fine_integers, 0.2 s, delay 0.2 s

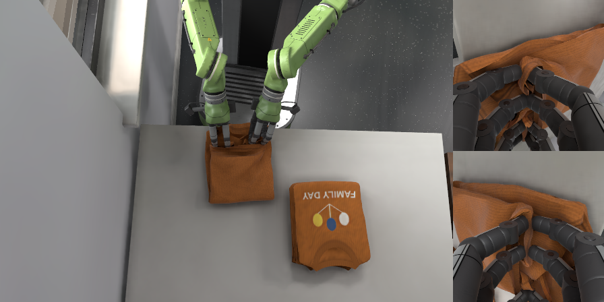R 457 -48 24, 59 19 -79, -77 -18 -62, 0, tips 19 -5 147, 18 10 146, -18 6 147, -18 -10 148. L 434 58 29, 64 -11 -76, 77 17 62, 0, tips 19 2 146, 18 -14 146, -18 -6 148, -18 4 148. Base. Camera 778 22 1203, -24 -4 -97, -17 99 0
45735,-4819,2422,-20125,15602,-4953,0,1880,-530,14653,1842,1026,14606,-1842,613,14741,-1842,-981,14803,43400,5829,2855,16412,18786,4734,0,1867,201,14632,1842,-1375,14606,-1842,-583,14762,-1842,353,14763,0,0,0

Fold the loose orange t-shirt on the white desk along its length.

44852,-5069,2195,-20130,15616,-4944,0,1864,1860,13199,1842,-2289,12592,-1842,-2965,12350,-1842,2677,12442,42630,5689,2709,16397,18799,4717,0,1862,-2111,13127,1842,2025,12661,-1842,2969,12309,-1842,-3274,12209,-10,-1,0
